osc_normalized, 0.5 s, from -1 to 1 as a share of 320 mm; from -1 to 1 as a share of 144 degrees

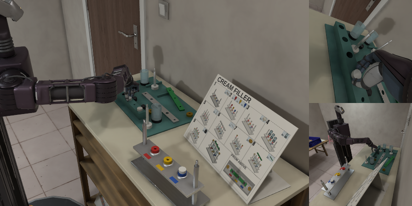R 516 146 57, 0 0 -100, 54 84 0, 22, tips 12 20 105, 20 56 105, 5 53 105, -8 34 56, -17 33 50. Base. Camera 317 -1225 862, 20 83 -52, 97 -23 -1

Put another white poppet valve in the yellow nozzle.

[0.002, -0.014, 0.166, 0.000, 0.001, -0.003, 0.87, 0.000, 0.025, -0.004, -0.003, -0.020, -0.003, 0.000, 0.002, -0.003, 0.000, 0.000, -0.013, -0.001, 0.000, -0.011, 0.000, 0.000, 0.000]
